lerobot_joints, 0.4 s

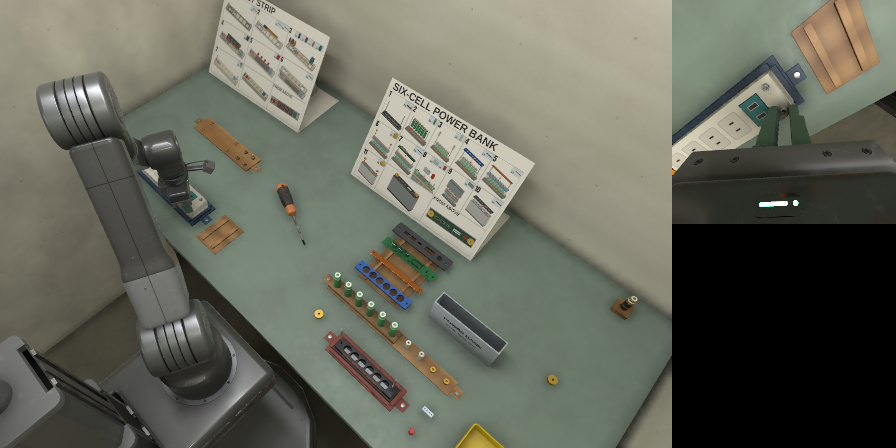R joints -65 41 100 0 39 96, 300 366 876, 0 1 -100, -51 -86 -1, 13. Torso joints 471. Base. Camera 31 -435 1944, 39 38 -84, 70 -72 1
{"j1.pos": -65.1, "j2.pos": 40.5, "j3.pos": 100.2, "j4.pos": 0.1, "j5.pos": 38.8, "j6.pos": 95.7, "grip.pos": 12, "t1.pos": 470.8, "forward.pos": 0.0, "left.pos": 0.0, "turn_left.pos": 0.0}

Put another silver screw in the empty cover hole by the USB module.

{"j1.pos": -65.0, "j2.pos": 40.7, "j3.pos": 100.3, "j4.pos": 0.3, "j5.pos": 38.5, "j6.pos": 43.0, "grip.pos": 12, "t1.pos": 470.7, "forward.pos": 0.1, "left.pos": 0.0, "turn_left.pos": 0.0}
